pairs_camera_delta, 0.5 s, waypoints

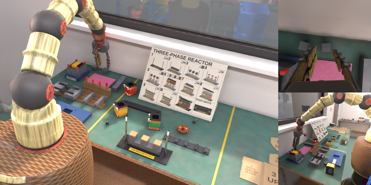R -226 -180 1690, 1 66 75, 96 20 -19, 48. Base. Camera 878, 6 -83 -56

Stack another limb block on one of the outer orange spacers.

position x=+6 y=+28 z=+34 rotation rx=-0.4 ry=+0.0 rz=+0.1 grip=-12 | base forward=+0 left=+0 turn_left=+0.0
